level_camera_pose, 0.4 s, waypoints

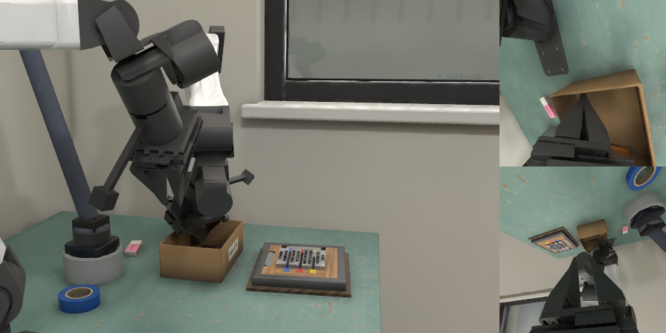R -109 196 726, 18 77 61, -96 -1 29, 22. L -90 350 1006, -30 89 34, 62 45 -63, 0. Camera 379, 0 21 98, 100 0 0
R473549432518577561404499529022 L477588501470589534562545437000

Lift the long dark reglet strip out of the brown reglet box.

R473549431518577561405498531022 L478588502471589534562545435000
